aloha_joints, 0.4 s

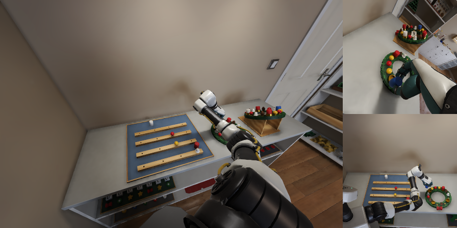R joints 14 59 75 21 -104 102, 320 -709 939, 1 0 -100, -51 -86 0, 23, tips 15 26 124, 24 64 125, 7 63 126, -10 43 56, -22 42 51. Torso joints 359. Base. Camera 70 -64 1473, 58 -52 -63, -66 -75 2
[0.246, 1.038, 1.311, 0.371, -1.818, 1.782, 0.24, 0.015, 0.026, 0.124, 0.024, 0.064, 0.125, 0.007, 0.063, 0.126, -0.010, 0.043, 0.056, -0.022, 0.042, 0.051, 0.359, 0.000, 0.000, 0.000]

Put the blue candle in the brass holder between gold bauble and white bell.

[0.260, 1.014, 1.179, 0.338, -1.754, 1.800, 0.08, 0.016, 0.038, 0.121, 0.022, 0.057, 0.123, 0.006, 0.056, 0.123, -0.010, 0.043, 0.056, -0.021, 0.041, 0.051, 0.359, 0.000, 0.000, 0.000]
